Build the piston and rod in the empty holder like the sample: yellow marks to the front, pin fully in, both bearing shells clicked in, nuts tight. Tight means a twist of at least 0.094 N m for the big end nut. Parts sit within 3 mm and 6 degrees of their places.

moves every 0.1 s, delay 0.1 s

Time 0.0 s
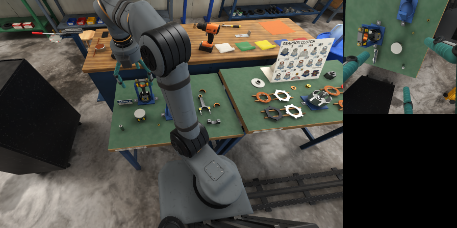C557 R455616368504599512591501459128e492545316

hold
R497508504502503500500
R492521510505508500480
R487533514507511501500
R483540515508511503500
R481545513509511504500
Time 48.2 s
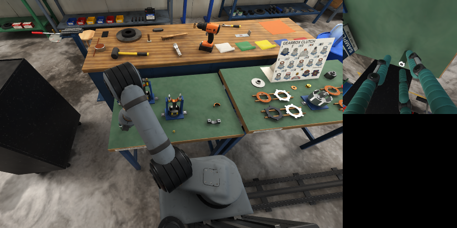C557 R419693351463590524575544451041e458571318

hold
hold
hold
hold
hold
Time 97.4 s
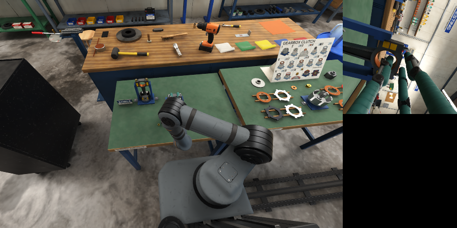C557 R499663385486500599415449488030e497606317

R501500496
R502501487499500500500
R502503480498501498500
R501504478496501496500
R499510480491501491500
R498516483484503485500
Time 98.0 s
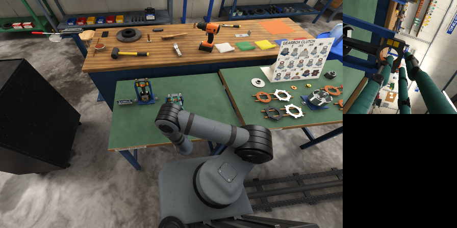C557 R500665376487505599412453491030e491604307

R497521486479506482496
R496523488476508482500
R494524490473509483500
R493525491470508485500e498449521
R491525492469502486500
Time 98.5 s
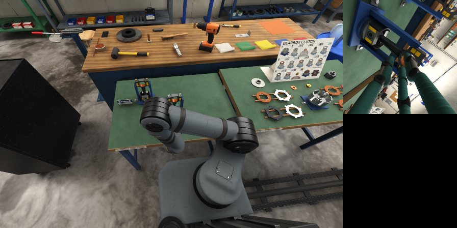C557 R498676370506545589402484514026e484582307

R489525493468494488500
R487523494469485489500e525471537
R486522495471477491500
R487520496475470492500
R487518497478465493500
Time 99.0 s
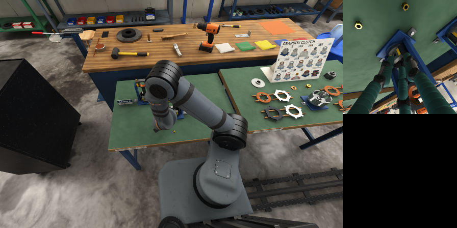C557 R491690366505584555401512492026e494569325

R486516498481461494500
R487515498483458494500
R488514497486456494500
R487513497489454494500
R486511498491453493500
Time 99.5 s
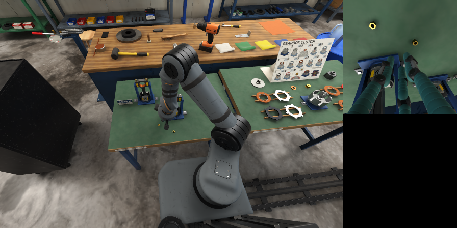C557 R484698363488597523437510423026e503569339

R486510498493452492500
R485509497495452491500e491513508
R485507496496453490500e481511506
R485505496496460491500
R488503497497469493500
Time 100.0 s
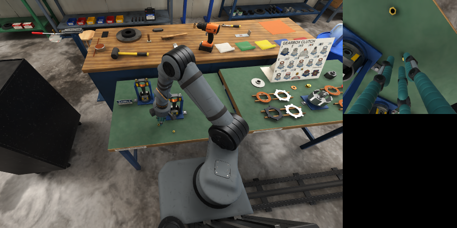C557 R476701362495600502521503402026e497574344

R493502498498481496500
hold
R499500500500499500500
R500500500
hold
R500505500501499500500
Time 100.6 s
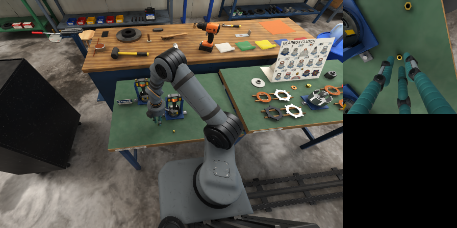C557 R474702361500600499543499410026e494576344

R499513501501498500500
R498518501501498500500
R499518501
R500512500500499500500
R500505500
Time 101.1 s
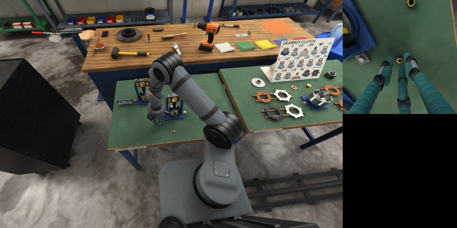C557 R473709361500600500545500411026e492582346

hold
hold
R500500500500500500474
hold
hold
hold
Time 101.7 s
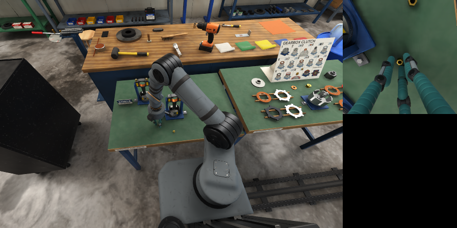C557 R473710362500600500546500411017e491582346

hold
hold
hold
hold
hold
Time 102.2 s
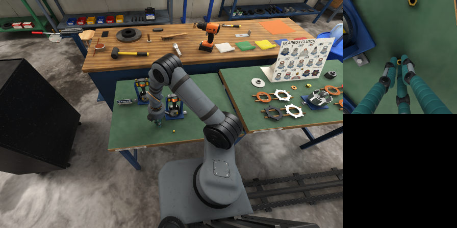C557 R473710362500600500546500411011e491582346

hold
R500483501502498501500
R500465502503495502500
R501452504504491503500
R502446507505489504500
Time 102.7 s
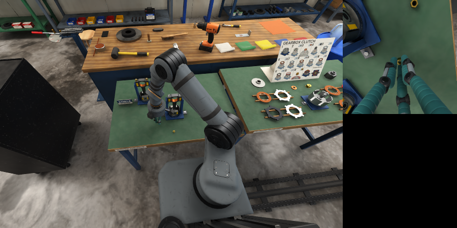C557 R473697363496600504552506415011e497571342

R502443512507488505500
R504443516508487505500
R507446520507485502500
R510449524506483498500
R514454528503482495500
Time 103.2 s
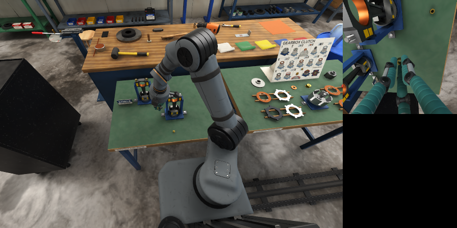C557 R476668372488598515572519433011e514553332

R517459529500482493500
R520469526497483492500
R522479521494484491500
R522490515492486493500
R520498509492490495500
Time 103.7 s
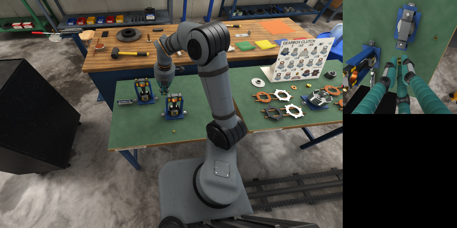C557 R486653384497600505590505457011e519553337

R513501504495495497500
R505500501498498499500
hold
hold
R500501500
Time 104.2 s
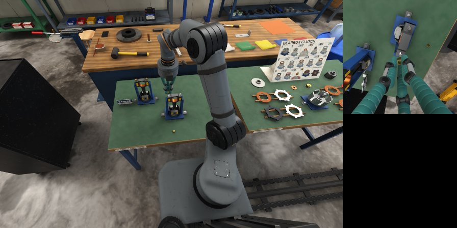C557 R490653385500600500592501461011e519554340

R501503501
R502505501500500499500
R503505501
R503505500
R502505500
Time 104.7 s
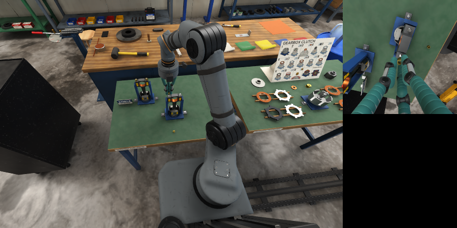C557 R491655385500600500592500461011e519555340

R501505500
R500506500
R500506500
R500506500
R500505500
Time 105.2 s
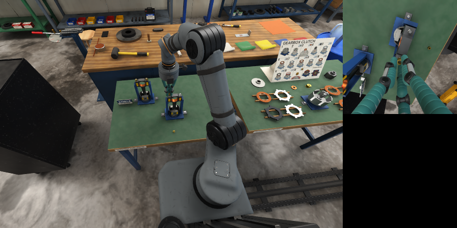C557 R491658385500600500592500462011e518556341

R500505500
R500500500
hold
hold
hold
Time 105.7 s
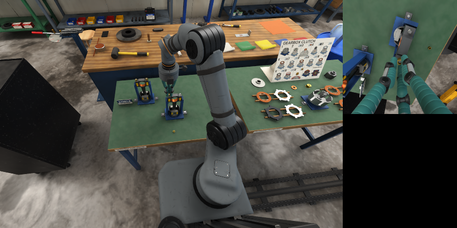C557 R491658385500600500592500462011e518556341

hold
hold
R501500500499522500500
R501500500499545500500
R500500500499553500500
R499500500500552500500
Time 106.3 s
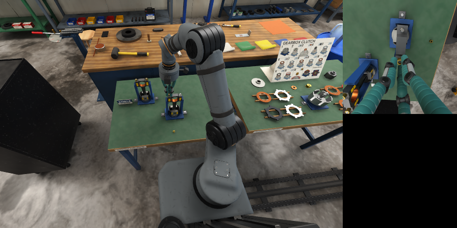C557 R491658385500600500568500427011e518556342

R500500500500553500500
R500500500499553500500
R500500500499553500500
R500500500500554500500
R500500500500553500500
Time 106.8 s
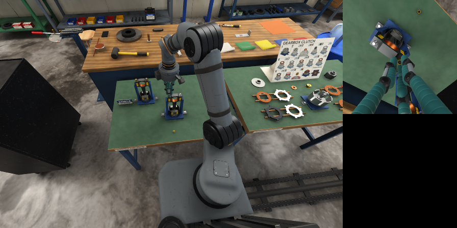C557 R491658385500600499476499403011e516555341

R500500500500553500500
R500500500500553500500
R500500500500553500500
R500500500500554500500
R500500500500554500500
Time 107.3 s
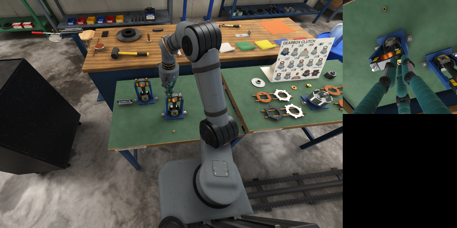C557 R491659385500600499406500467011e515554341

R500500500500554500500
R500500500500554500500
R500500500500553500500
R500500500500553500500e499500500
R500500500500553499500
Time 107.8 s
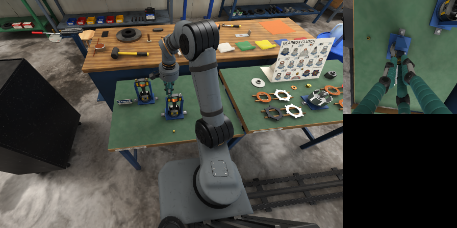C557 R491659385500600499422500562011e513553341

R501500500500553500500
R500500500500553500500
R500500500500553499500
R500500500500554499500
R500500500500554500500
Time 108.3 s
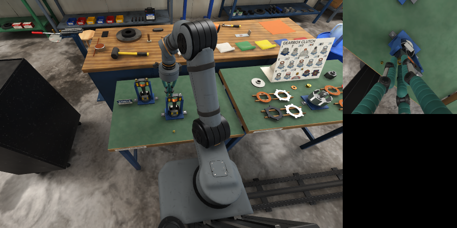C557 R491659385500600499510501600011e511553340

R500500500500553500500
R500500500500549500500
R500500500500532499500
hold
hold
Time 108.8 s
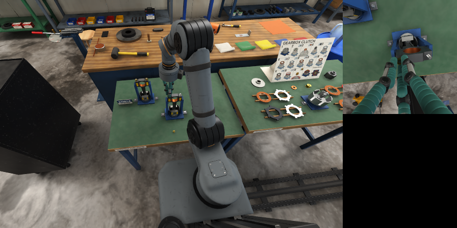C557 R491659385501600499577500564011e509552340

R501500500500500500500
hold
R500500500500500500510
R500500500500500500509
hold
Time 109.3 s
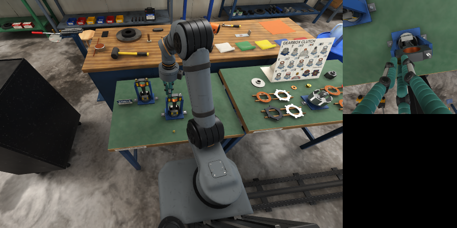C557 R491659385500600499577500564014e509552340

hold
R500500500500497500500
R500500500500478500500
R500500500500457500500
R500500500500448500500
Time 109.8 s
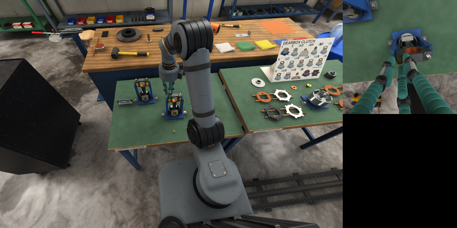C557 R491659385501600499561500579021e510552340

R500500500500446500500
R500500500500446500500
R500500500500447500500
R500500500500447501500
R500500500500446501500
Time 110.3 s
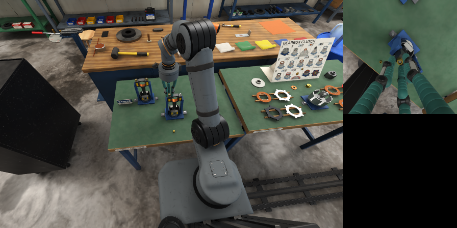C557 R491659385501600499466501594021e512553341

R500500500500446500500
R500500500500446500500
R499500500500447500500
R500500501500446500500
R500500500500446500500
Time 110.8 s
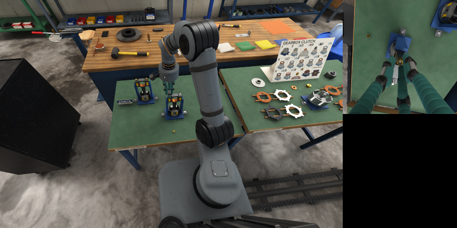C557 R491659385501600499402501521021e514554341

R500500500500447501500
R500500500500447501500
R500500500500446500500
R500500500500446500500
R500500500500446500500
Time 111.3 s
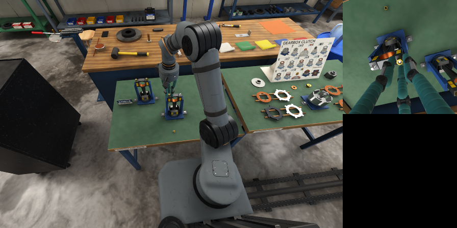C557 R491659385500600500429500429021e516554341

R500500500500446500500
R500500500500446500500
R500500500500447500500
R500500500501446500500
R500500500501446500500
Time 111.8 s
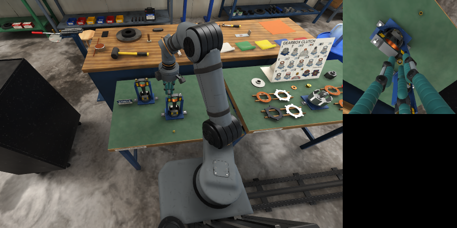C557 R491659385500600499522499403021e517555341

R500500500500447500500
R500500500500446500500
R500501500500450500500
R500500500500468500500
hold
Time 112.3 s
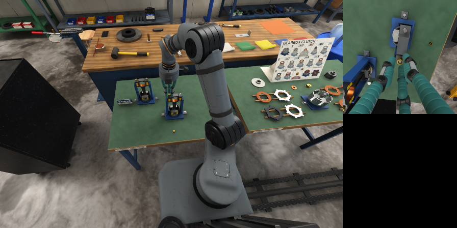C557 R491659385500600499592500461021e518556342

R500500500
R500500500500500500479
hold
hold
hold
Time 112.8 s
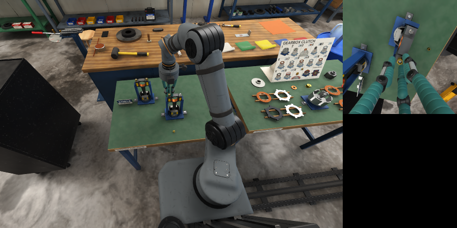C557 R491659385500600499594500465014e518556342

hold
hold
hold
hold
R500500500500504500500
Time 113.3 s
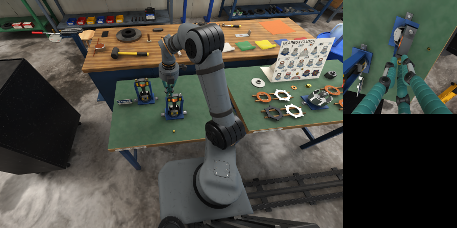C557 R491659385500600499594500465011e518556342

R500500500500523500500
R500500500500543500500
R500500500500552500500
R500500500500554500500
R500500500500553500500e501501500
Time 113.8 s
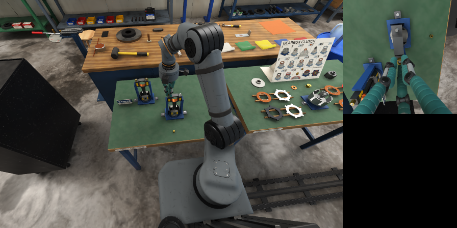C557 R491659385500600500555500417011e517555342

R500500500500554500500
R500500500500554500500
R500500500500553500500
R500500500500554500500
R500500500500554500500
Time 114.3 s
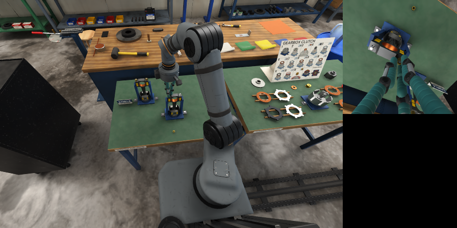C557 R491659385501600500460500409011e517555341

R500500500500554500500
R500500500500554500500
R500500500500554500500
R500500500500553500500
R500500500500554500500
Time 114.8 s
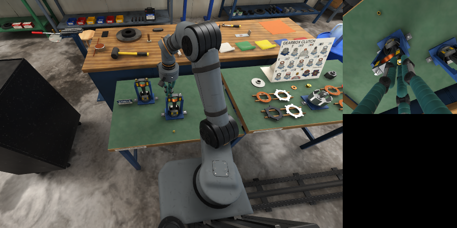C557 R491659385500600499401500486011e515554341

R500500500500554500500
R500500500500554500500
R500500500500554500500
R500500500500554500500
R500500500500553500500
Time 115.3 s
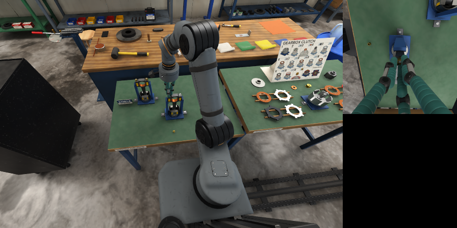C557 R491659385500600499435501576011e513553341

R500500500500554500500
R500500500500554499500
R500500500500554499500
R500500500500554500500
R500500500500554500500e499500500
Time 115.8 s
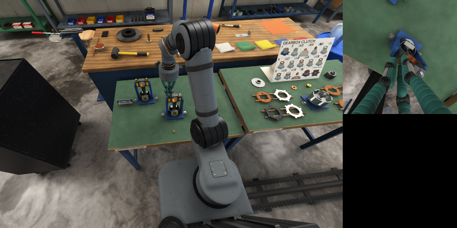C557 R491659385500600499529500596011e511552340

R500500500500550500500
R501500501500532500500
hold
hold
R500500500
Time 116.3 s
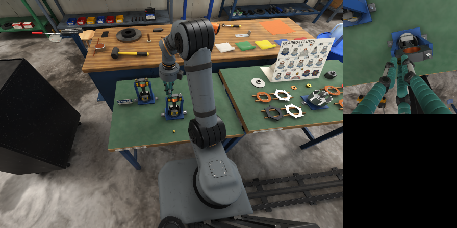C557 R491659385500600499577500563011e510552341

R500500500500500500510
R500500500500500500509
hold
hold
R500500500500496499500
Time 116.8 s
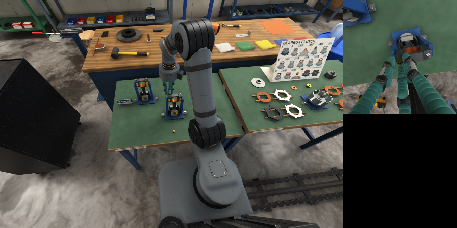C557 R491659385500600499577500564021e510552340

R500500500500478499500
R499500500500458500500
R500500500500448500500
R501500500500446500500
R500500500500446500500
